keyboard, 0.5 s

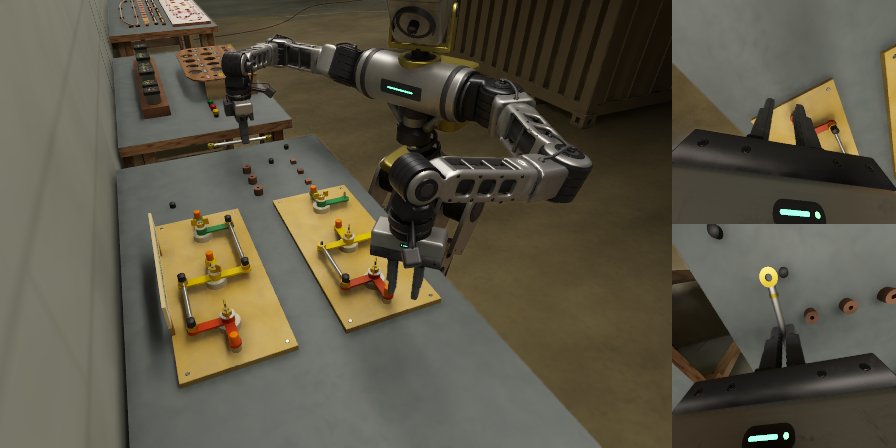R -267 553 1213, -1 100 0, 34 0 -94, 7. L 108 530 563, -1 100 -1, -94 0 34, 28. Base. Camera 1496, -1 58 82, 100 1 0

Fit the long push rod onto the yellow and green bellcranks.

R> d75 r2 s78 e20 x7
